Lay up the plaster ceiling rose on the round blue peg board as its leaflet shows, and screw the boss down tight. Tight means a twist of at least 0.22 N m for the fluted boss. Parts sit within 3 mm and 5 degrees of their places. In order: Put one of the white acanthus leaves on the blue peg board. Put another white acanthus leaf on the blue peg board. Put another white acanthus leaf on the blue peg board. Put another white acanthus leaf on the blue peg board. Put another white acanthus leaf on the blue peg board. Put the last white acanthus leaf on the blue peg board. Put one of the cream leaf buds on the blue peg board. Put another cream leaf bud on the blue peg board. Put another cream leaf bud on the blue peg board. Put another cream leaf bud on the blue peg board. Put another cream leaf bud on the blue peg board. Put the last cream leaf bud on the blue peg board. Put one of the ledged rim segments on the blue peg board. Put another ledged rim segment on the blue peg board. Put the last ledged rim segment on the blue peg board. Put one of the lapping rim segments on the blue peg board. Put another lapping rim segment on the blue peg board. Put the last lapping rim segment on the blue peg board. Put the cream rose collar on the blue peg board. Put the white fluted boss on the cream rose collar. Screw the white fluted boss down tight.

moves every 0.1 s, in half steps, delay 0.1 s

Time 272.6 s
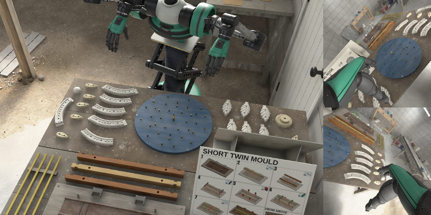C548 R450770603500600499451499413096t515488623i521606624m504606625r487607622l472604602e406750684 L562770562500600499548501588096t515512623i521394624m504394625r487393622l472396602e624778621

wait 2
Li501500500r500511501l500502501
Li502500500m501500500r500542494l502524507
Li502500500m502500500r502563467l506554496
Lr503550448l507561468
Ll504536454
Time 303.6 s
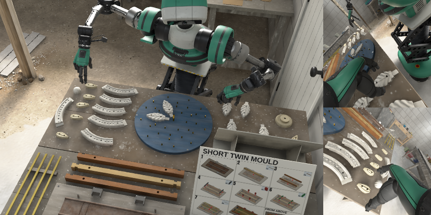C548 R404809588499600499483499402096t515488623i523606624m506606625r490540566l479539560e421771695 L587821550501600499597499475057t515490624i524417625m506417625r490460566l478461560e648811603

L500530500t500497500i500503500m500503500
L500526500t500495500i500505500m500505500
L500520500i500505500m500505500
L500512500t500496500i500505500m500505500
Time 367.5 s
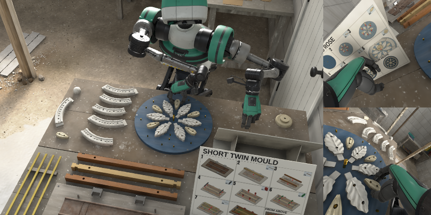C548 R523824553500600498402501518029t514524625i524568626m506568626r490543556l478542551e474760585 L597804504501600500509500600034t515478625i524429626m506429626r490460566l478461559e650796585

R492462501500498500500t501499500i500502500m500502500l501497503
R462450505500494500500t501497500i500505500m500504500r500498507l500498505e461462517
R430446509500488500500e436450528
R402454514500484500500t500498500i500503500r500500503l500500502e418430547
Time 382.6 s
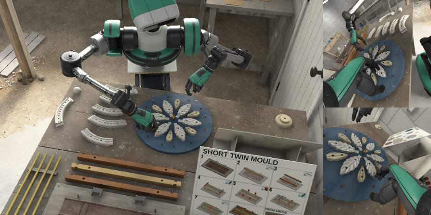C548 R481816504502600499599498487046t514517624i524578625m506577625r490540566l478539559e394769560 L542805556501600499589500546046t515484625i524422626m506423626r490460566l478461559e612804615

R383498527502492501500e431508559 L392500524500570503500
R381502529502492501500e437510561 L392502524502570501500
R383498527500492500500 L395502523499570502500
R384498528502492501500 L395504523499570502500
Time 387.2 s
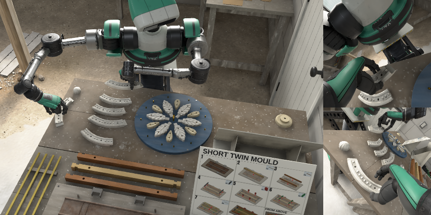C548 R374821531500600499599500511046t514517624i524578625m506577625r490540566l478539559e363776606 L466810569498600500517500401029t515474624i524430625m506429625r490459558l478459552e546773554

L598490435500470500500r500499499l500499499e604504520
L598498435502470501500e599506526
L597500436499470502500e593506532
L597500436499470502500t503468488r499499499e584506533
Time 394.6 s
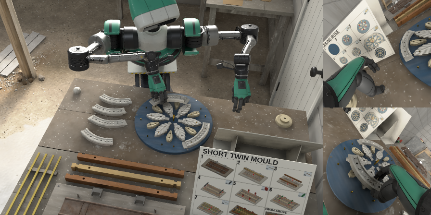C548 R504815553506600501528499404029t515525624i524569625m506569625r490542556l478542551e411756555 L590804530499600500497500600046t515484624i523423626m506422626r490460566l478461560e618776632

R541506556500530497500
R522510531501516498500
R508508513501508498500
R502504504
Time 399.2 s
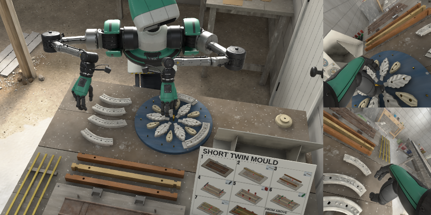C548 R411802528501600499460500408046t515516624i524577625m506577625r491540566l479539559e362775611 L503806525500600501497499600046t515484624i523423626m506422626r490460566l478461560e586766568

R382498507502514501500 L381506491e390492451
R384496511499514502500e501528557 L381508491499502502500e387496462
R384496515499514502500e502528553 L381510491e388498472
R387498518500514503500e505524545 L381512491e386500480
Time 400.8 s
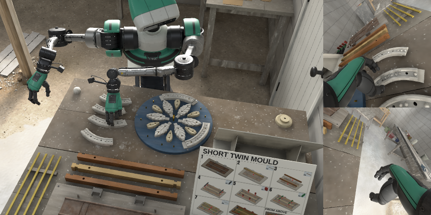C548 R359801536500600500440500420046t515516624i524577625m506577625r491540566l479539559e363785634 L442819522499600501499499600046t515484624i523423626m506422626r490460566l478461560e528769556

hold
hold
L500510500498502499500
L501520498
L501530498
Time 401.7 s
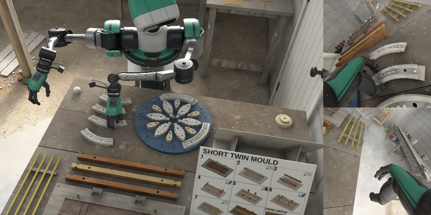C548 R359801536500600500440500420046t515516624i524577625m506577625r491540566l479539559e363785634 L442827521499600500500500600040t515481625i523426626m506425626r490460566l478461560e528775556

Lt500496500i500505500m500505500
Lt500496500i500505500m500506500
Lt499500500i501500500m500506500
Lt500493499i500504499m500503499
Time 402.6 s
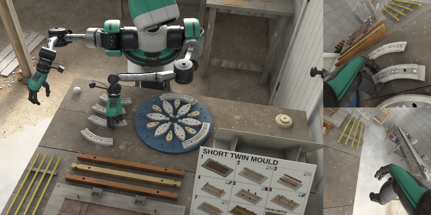C548 R359801536500600500440500420046t515516624i524577625m506577625r491540566l479539559e363785634 L442827521500600500500500600029t515475624i524431625m506431625r490460563l479461557e528775556

L534438487500526503500r500500497l501500498
L559442478500544503500t504466487r500500497l500500498
L579460472502556501500e621492495
L586480468502564504500r500499497l500500498e627506504
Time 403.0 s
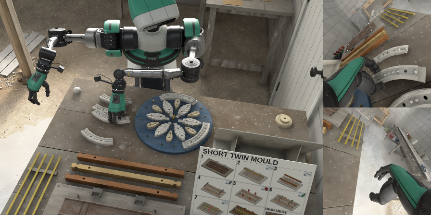C548 R359801536500600500440500420046t515516624i524577625m506577625r491540566l479539559e363785634 L450815518498600500521501598029t515476624i524432625m507432625r490460560l479460554e545771554

L588492467502566504500e623518514
L589498468502566504500e608526520
L589500468503566502500r500499499l500499499e593530524
L585500467505562503500e571528524
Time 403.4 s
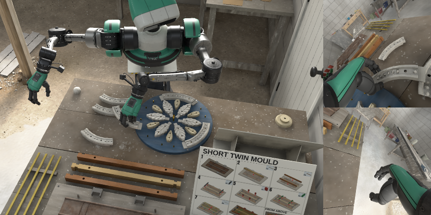C548 R359801536500600500440500420046t515516624i524577625m506577625r491540566l479539559e363785634 L468814512497600501562501579028t515476624i524432626m507432625r490459557l479460553e567776557

L575500470505556503500
L555504478502544504500r499499499l500499499
L534510487502526501500
L513510495500512500500
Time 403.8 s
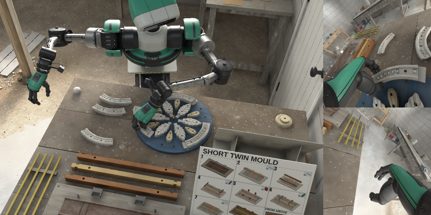C548 R360801536500600500440500420046t515516624i524577625m506577625r491540566l479539559e363785634 L481814506497600504584501554028t515475624i524432626m507432625r490458557l478459552e574780560

L506506499
hold
hold
hold
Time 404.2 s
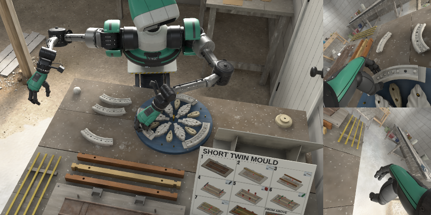C548 R359801536500600500440500420046t515516624i524577625m506577625r491540566l479539559e363785634 L483816506497600504587501550028t515475624i524432626m507432625r490458556l478459551e575781561

hold
L499512502498498499500
L499526502497496498500
L500530500
L498522499
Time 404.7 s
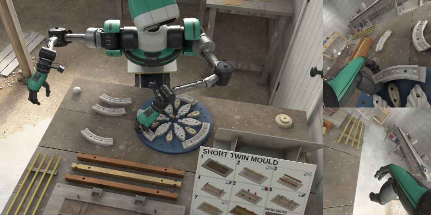C548 R359801536500600500440500420046t515516624i524577625m506577625r491540566l479539559e363785634 L482819506498600503586501551028t515475624i524432626m507432625r490458556l478459551e575782561

L498518499
L497516500
L500510500
hold
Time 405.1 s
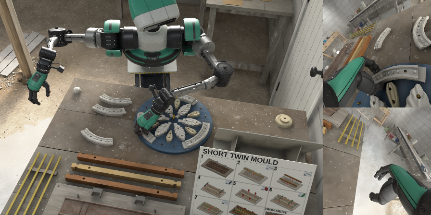C548 R359801536500600500440500420046t515516624i524577625m506577625r491540566l479539559e363785634 L482823505498600503586500551028t515476624i524432626m507432625r490458556l478459551e575784561

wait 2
L499502502t503482496i498509498m499509497
Lt501500500i500501500m500501500
Lt500501500i500499500m500499500
L500500500t500501500i500498500m500498500
L500496500t500501500i500498500m500498500
L500490500t500502500i500497500m500497500
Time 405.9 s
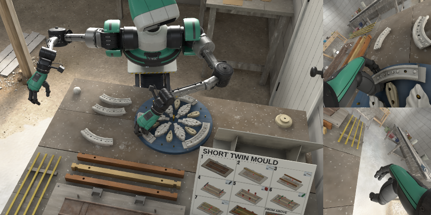C548 R359801536500600500440500420046t515516624i524577625m506577625r491540566l479539559e363785634 L482823505498600503586500551034t515479625i524429626m507429626r490458556l478459551e575784561

L499478502t500506500i500495500m500495500r500500503l500501501
L494468505500496500500t500504500r500501504l501502505e500478497
L471466526498478499500t500502500r501503505l500501504
L446474548498458499500r500501505
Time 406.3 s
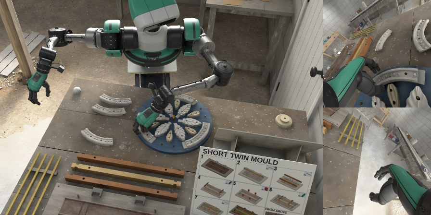C548 R359801536500600500440500420046t515516624i524577625m506577625r491540566l479539559e363785634 L481819506498600503585501553043t515483625i524425626m507425626r490459559l478460554e575782561

L425484567498444499500t500501500i500498500m500498500r500500504l500500502
L419492572500440497500r500499503
L417498576500436497500r500500502l501500502
L416500573500436497500r500500502l501500502
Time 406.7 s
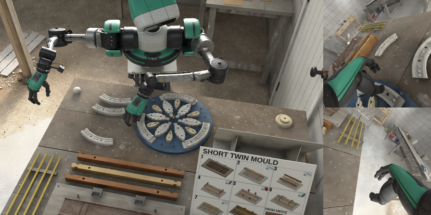C548 R359801536500600500440500420046t515516624i524577625m506577625r491540566l479539559e363785634 L467816519498600501559500581045t515484625i524423626m507423626r490460564l478460557e568776558

L416498573498436499500
L418500574498436499500e369476490
L425504567500442497500l500501501
L437508558500452497500e387480510
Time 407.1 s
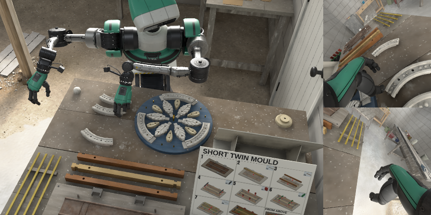C548 R359802536500600500440500420046t515516624i524577625m506577625r491540566l479539559e363785634 L451816534498600500518500598046t515484625i524423626m507423626r490460566l479460559e545771554

L459512537501468498500e425480513
L480516518500484500500e461482509
L495512504500494500500
hold
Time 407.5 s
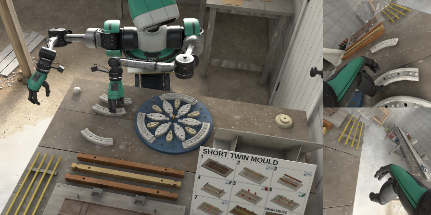C548 R359801536500600500440500420046t515516624i524577625m506577625r491540566l479539559e363785634 L443819541499600500498500600046t515484625i524423626m507423626r490460566l478461559e528768556

L500500500
hold
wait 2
L500510500
L499522502
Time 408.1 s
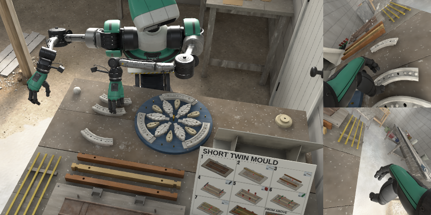C548 R359801536500600500440500420046t515516624i524577625m506577625r491540566l479539559e363785634 L443820541499600500498500600046t515484625i524423626m507423626r490460566l478461559e528768556

L499530502
L500532500t500497500i499504500m500504500
L500528500t500494500i499506500m500506500
L502520501i500506500m500506500e504520498
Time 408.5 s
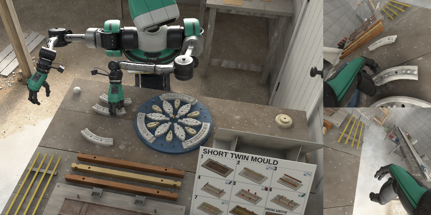C548 R359801536500600500440500420046t515516624i524577625m506577625r491540566l479539559e363785634 L443826541499600500499500600042t515483625i524425626m507425626r490460566l478461559e528771556

L502510501t500495500i500507500m500506500
Lt500495500i500504500m500506500
Lt500499499i500501499m500506499
L499500502t501487497i499507498m499506498r500500499l501500499
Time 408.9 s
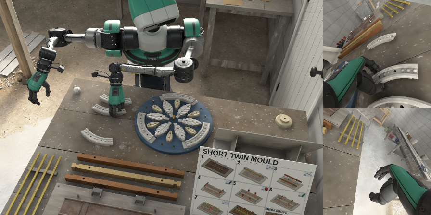C548 R359801536500600500440500420046t515516624i524577625m506577625r491540566l479539559e363785634 L443828541499600500498500600032t515478625i524430626m507431626r490460566l478461559e528773556

Lt502474492i499513496m499511495r500500497l501499498
L500488500t503464487i498518495m499515493l501500497
L503468500r500500497l501500497
L515448489m499515494r500500497l501500498
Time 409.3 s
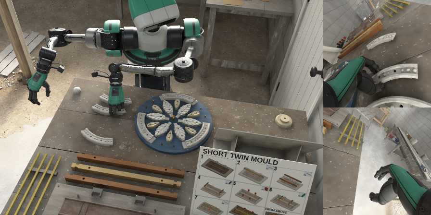C548 R359802536500600500440500420046t515516624i524577625m506577625r491540566l479539559e363785634 L443827541499600500499500600029t515477624i524432625m506432625r490460564l479461557e528773556

L540436472500502503500r500500497l500500498
L566442452m499516494r500500497l500500498
L586464438
L595484432t504467488i498518495r500499497l500499498e594494498
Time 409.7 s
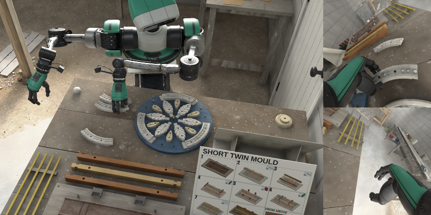C548 R359801536500600500440500420046t515516624i524577625m506577625r491540566l479539559e363785634 L450816536498600500499500600029t514476624i524432625m506432625r490460560l479461554e536769555

L597496429500500503500e600498505
L597498429
L597500429r500499498l500499499
L598498432
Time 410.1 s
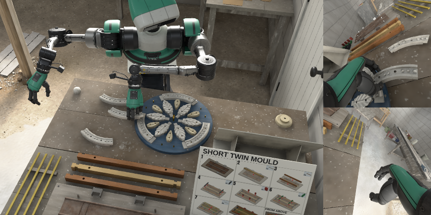C548 R359801536500600500440500420046t515516624i524577625m506577625r491540566l479539559e363785634 L469814521497600500499500600029t514476624i524432626m506432625r490459558l479460552e556769555

L597498429499502502500
L597500429i497518494r499499499l500499499e573506525
L597500429500500503500e566504528
L598498432500500503500e557506526
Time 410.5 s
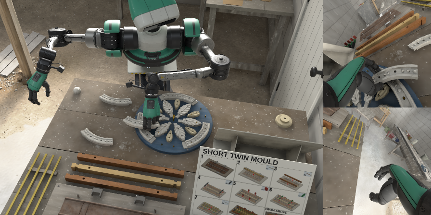C548 R359801536500600500440500420046t515516624i524577625m506577625r491540566l479539559e363785634 L488815507496600500501500600029t514476624i524432626m506432625r490458556l478459551e572771559

L598498432e550508526
L594500434499500502500e543510523
L584498437e532506520
L566504452499500502500
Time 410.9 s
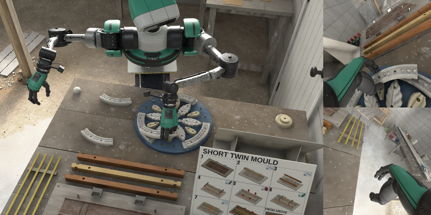C548 R359801536500600500440500420046t515516624i524577625m506577625r491540566l479539559e363785634 L507814493495600500501500600029t514476624i523432626m506432625r490458556l478458551e582772564

L540508472
L518512488
L506506495
hold
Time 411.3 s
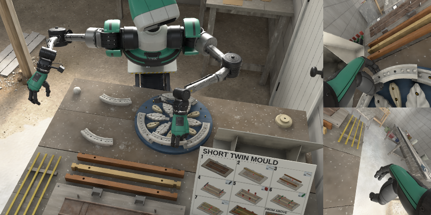C548 R359801536500600500440500420046t515516624i524577625m506577625r491540566l479539559e363785634 L517816485494600500501500600029t514476624i523432626m506432625r490458556l478458551e585774566

hold
hold
hold
L499510502498502496500
L498520503496504495500
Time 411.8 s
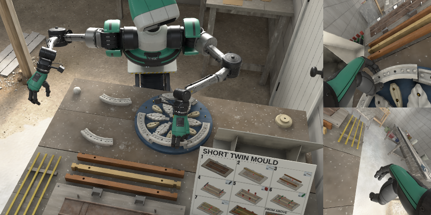C548 R359801536500600500440500420046t515516624i524577625m506577625r491540566l479539559e363785634 L517817485495600499501501600029t514476624i523432626m506432625r490458556l478458551e585774566

L498524503498502496500
L502518501
L501512498
L501508498
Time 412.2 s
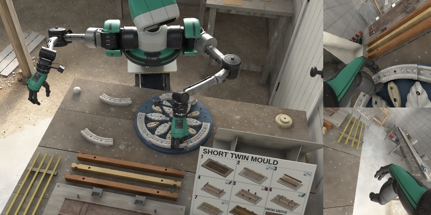C548 R359801536500600500440500420046t515516624i524577625m506577625r491540566l479539559e363785634 L517821485497600499502502600029t514476624i523432626m506432625r490458556l478458551e585775566

L496504499
L493502503
L496504502
L499508502500500503500
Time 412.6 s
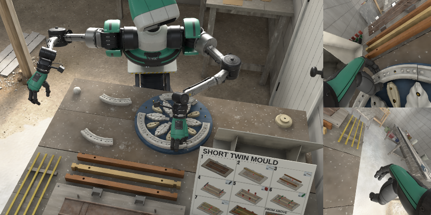C548 R360801536500600500440500420046t515516624i524577625m506577625r491540566l479539559e363785634 L517822485497600498502502600029t514476624i523432626m505432625r490458556l478458551e584776566

L499508502
hold
L499500502
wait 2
L499502502t501483496i499509498m500508498
